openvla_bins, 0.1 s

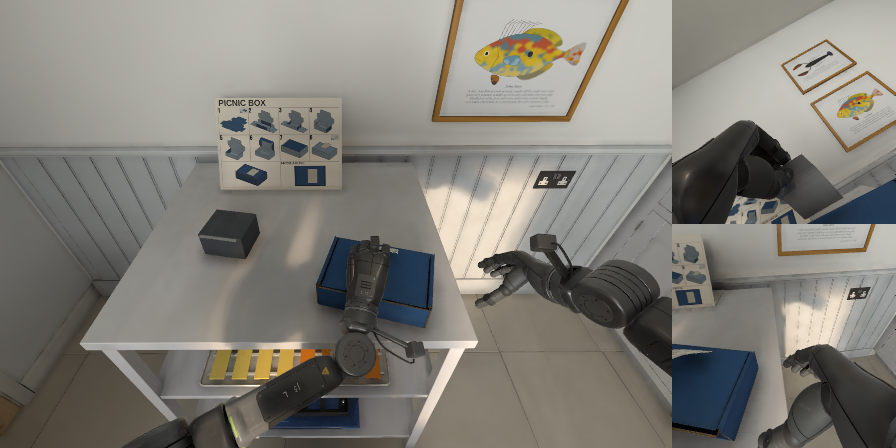R 293 118 630, -55 48 68, 41 -56 72, 91, tips 15 -4 124, 21 101 125, 4 102 125, -13 103 121, -28 102 103. L 96 56 665, 24 -37 90, -7 92 39, 0, tips 15 -44 123, 21 -53 126, 2 -53 125, -12 -44 119, -28 -50 109. Base. Head 6 41. Camera 1491, 0 -76 -65

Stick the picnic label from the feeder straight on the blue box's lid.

121 124 133 132 121 112 213 128 131 128 128 125 128 128 125 127 128 126 128 128 126 129 128 132 131 128 128 128 0 128 128 128 128 128 128 128 128 128 128 128 128 128 128 128 128 128 128 128 128
